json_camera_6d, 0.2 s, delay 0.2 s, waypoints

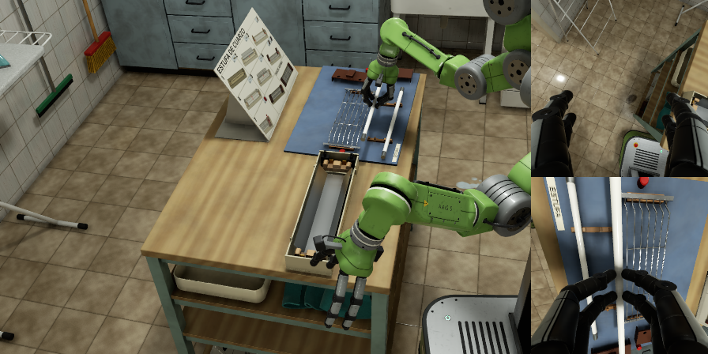R 347 -242 1974, -10 70 70, -95 -29 15, 6, tips 18 -11 146, 18 11 146, -18 11 146, -18 -11 146. L 127 222 1214, -35 74 58, -13 -65 75, 126, tips 18 74 147, 18 -74 147, -18 -74 147, -18 74 147. Base. Camera 1246, -10 -75 -65
{"right": {"position": [0.347, -0.242, 1.974], "rotation": [-0.309, 0.650, -0.694, -0.945, -0.289, 0.151], "gripper": 0.006, "thumb": [0.018, -0.011, 0.146], "index": [0.018, 0.011, 0.146], "middle": [-0.018, 0.011, 0.146], "ring": [-0.018, -0.011, 0.146]}, "left": {"position": [0.127, 0.222, 1.214], "rotation": [-0.930, -0.186, -0.318, -0.126, -0.651, 0.748], "gripper": 0.126, "thumb": [0.018, 0.074, 0.147], "index": [0.018, -0.074, 0.147], "middle": [-0.018, -0.074, 0.147], "ring": [-0.018, 0.074, 0.147]}, "base": [0.000, 0.000, 0.000]}

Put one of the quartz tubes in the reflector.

{"right": {"position": [0.276, -0.201, 1.917], "rotation": [-0.308, 0.646, -0.698, -0.946, -0.286, 0.153], "gripper": 0.000, "thumb": [0.018, -0.004, 0.142], "index": [0.018, -0.001, 0.141], "middle": [-0.018, -0.002, 0.140], "ring": [-0.018, 0.002, 0.141]}, "left": {"position": [0.126, 0.222, 1.214], "rotation": [-0.930, -0.185, -0.318, -0.125, -0.652, 0.747], "gripper": 0.126, "thumb": [0.018, 0.074, 0.147], "index": [0.018, -0.074, 0.147], "middle": [-0.018, -0.074, 0.147], "ring": [-0.018, 0.074, 0.147]}, "base": [0.000, 0.000, 0.000]}
